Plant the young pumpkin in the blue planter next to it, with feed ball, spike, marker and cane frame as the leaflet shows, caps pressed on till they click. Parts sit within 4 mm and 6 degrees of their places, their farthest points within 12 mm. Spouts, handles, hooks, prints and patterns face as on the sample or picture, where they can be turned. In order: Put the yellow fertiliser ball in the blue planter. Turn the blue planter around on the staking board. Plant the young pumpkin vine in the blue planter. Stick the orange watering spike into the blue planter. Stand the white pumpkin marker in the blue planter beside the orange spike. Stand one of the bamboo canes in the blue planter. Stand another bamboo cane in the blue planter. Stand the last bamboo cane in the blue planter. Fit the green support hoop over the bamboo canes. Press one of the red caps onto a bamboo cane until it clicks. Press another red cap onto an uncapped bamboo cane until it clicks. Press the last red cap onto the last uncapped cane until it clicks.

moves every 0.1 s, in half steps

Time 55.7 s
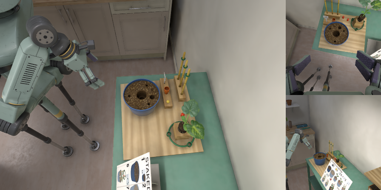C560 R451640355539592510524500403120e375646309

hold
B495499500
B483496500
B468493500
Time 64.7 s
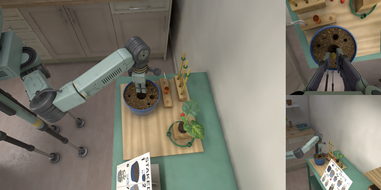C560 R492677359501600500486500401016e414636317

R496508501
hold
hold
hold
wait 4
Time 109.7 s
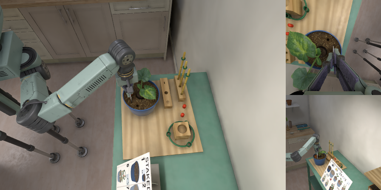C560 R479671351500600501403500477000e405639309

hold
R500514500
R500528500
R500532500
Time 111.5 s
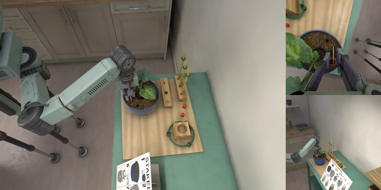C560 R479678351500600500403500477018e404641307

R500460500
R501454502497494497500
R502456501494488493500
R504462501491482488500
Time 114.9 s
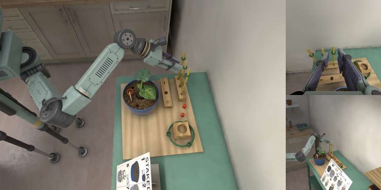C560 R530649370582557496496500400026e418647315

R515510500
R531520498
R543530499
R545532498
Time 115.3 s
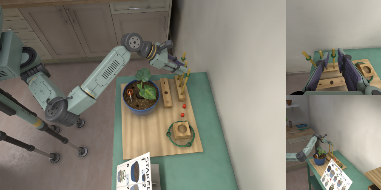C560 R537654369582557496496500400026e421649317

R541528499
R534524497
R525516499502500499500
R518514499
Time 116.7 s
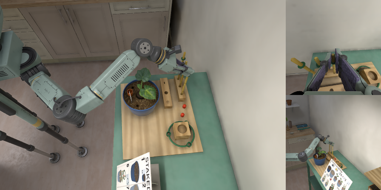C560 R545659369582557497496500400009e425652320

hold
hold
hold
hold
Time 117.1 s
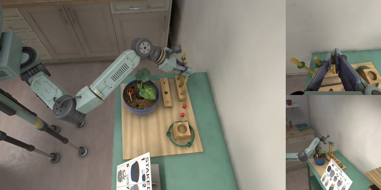C560 R545659369582557496496499400009e425652320

hold
hold
hold
R501478502
R501454502
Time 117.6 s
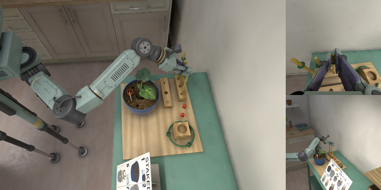C560 R545658369582558496496499400008e426651321

R499438502
R490434501
R467432494504502499500
R441432487502506499500
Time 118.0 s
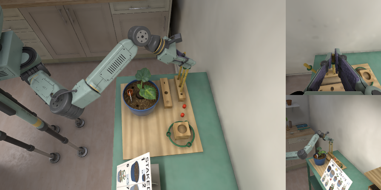C560 R542644369582557497495501400008e424644322

R425434485500508500500
R419438485500508500500
R417446485502508499500
R413450484502508499500
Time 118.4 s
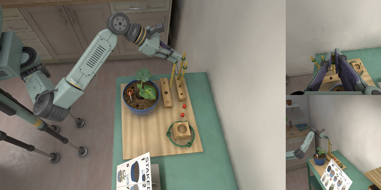C560 R525630366582556492490502401008e415637316

R411462485500510500500
R415480486500510500500
R439502490
R463518494501504502500
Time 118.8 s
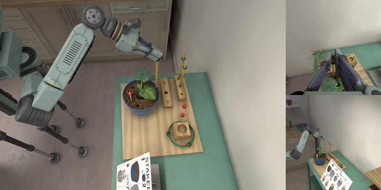C560 R507625363582556488484502401008e404634311

R484518496
hold
hold
hold
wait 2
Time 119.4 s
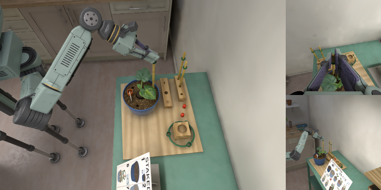C560 R505627363582556487483502402008e403634310

hold
R501514498
R501528498498500501500
R501530498
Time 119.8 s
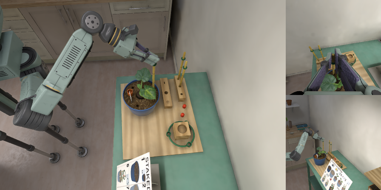C560 R505631362581556487483501401008e403636309

R500526500
R500520500
R500516500
R502516499
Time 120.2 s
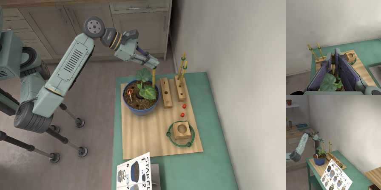C560 R505636362581556487483501401008e402638308

R502514499499500502500
R502516499
R504522499
R504526499501500504500
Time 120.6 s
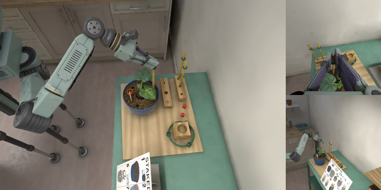C560 R505636362582556487483501401008e402638307

R506532498
hold
hold
hold
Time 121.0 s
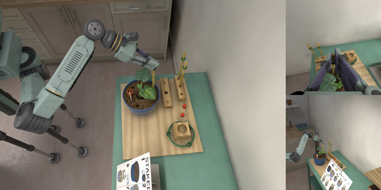C560 R505637362582556487483501401008e402639307

R506532500
R506544500
R506552500
R506556498
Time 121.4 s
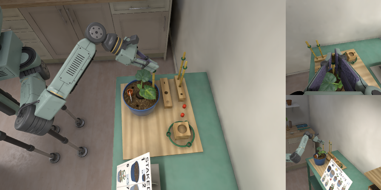C560 R505642363582556486483501401008e402641306

R506558498
R506558498501500504500
R506550500
R506542500
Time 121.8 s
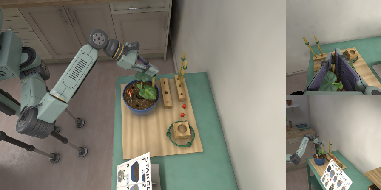C560 R505649363581556486483501401008e402644305

R506532498
hold
hold
R504518499
R504510499501500502500
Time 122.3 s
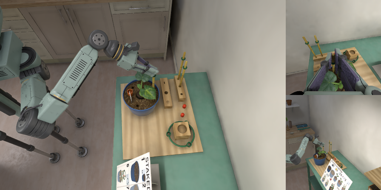C560 R505649363582556486483501401008e402645305

R502506499
R501502498
hold
hold
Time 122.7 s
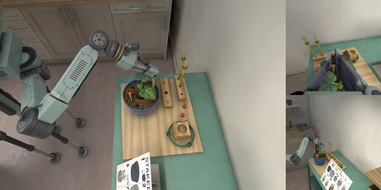C560 R506649362581556487483501401008e402645305

R500502500500500500500
hold
R500502500500500500516
hold
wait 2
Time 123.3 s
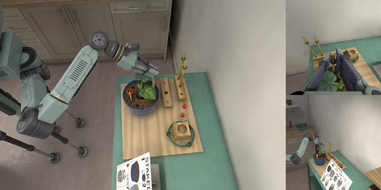C560 R506649362581557487483501401019e402645305

hold
hold
hold
hold
R484488502
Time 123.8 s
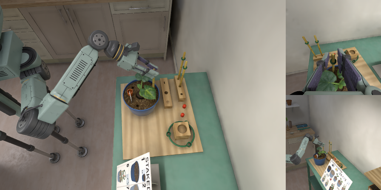C560 R505649362581557487483501401024e402645305

R469476508
R470468521
R484466533
R518472549501500504500
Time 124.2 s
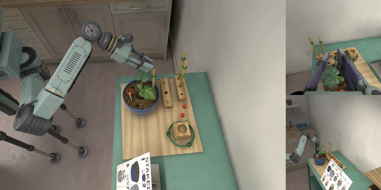C560 R501642368581557487483501401024e401640306

R552482560501500504500
R575502556499500504500
R585518545499500504500
R584528535501500504500
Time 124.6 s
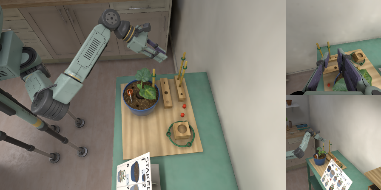C560 R517643379579560486483500401024e415636318

R578528528501500504500
R562526520
R542522509
R523514500
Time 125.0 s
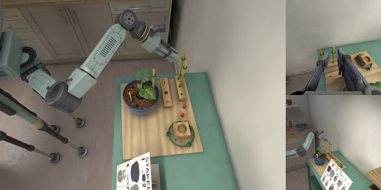C560 R529648383578561487483500402024e424637326

hold
hold
R500500500
hold
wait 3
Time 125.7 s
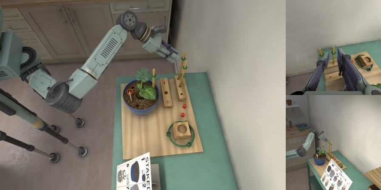C560 R529648383578561487483500401024e425638326

R514510498501500502503
R528522495
R538532494
R542534493
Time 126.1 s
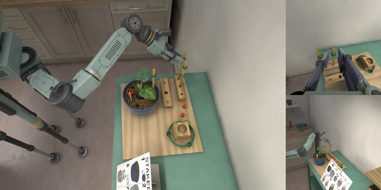C560 R534653382577562487483500401027e427640327

R540530493
R531526493
R524520498
R518514497
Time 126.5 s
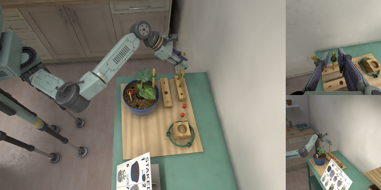C560 R542658381577562487483500401027e430644329

R510506497
hold
hold
R500500500498500501473
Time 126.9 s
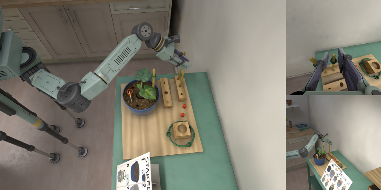C560 R543659380577562487483500401027e431645330

R500500500
hold
hold
hold
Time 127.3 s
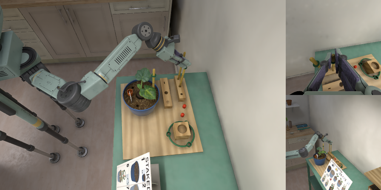C560 R543659380577562486483500401009e431644330

hold
hold
hold
hold
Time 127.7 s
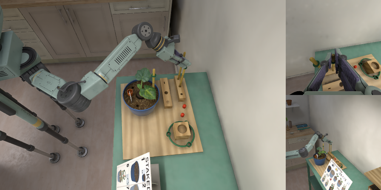C560 R543659380577562486483499401008e431644330

hold
R500478500
R500454500
R496438501
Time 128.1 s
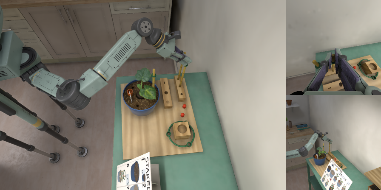C560 R543653380577562486483500401008e431642331

R486436504
R458444514
R426452526e481486484
R411458531e485500481
